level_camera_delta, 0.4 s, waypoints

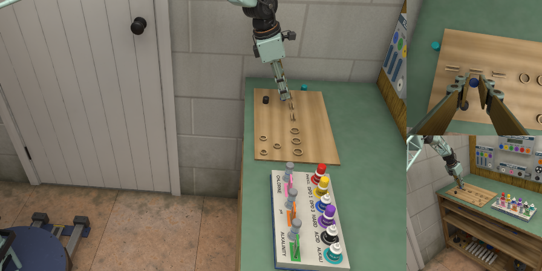R 296 747 1151, 35 94 -4, -10 0 -99, 22. Camera 821, 0 64 77, 100 0 0

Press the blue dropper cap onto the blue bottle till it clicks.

R503441441500500501478
